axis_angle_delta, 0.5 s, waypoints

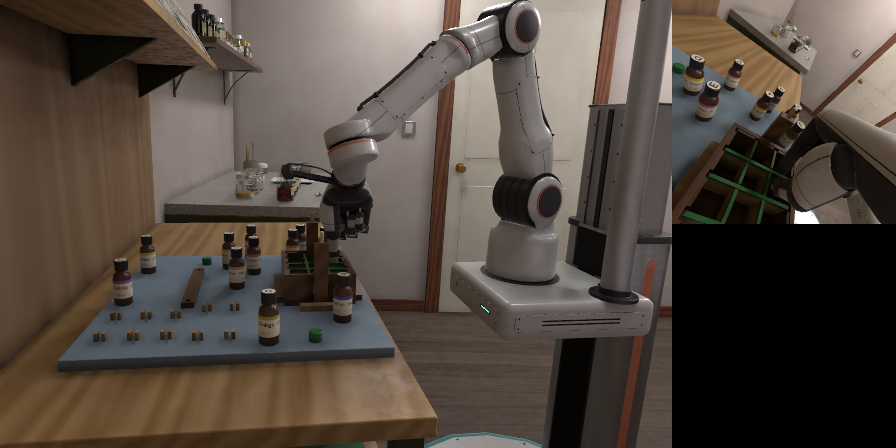R 492 -1 78, 1 -7 -100, -12 -99 7, 0, tips 21 53 177, 23 77 179, 9 64 89, -15 61 79, -31 59 72. Base. Camera 626 1004 365, -13 -97 -21, -99 13 2

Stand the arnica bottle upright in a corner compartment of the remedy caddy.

position: 0.0 0.0 6.0; gripper: 2.7; thumb: 0.0 -2.1 0.0; index: -0.2 2.2 -0.1; middle: 0.0 -0.2 0.9; ring: 0.0 -0.3 0.8; little: 0.1 -0.3 0.6
base: 0.0 0.0 0.0
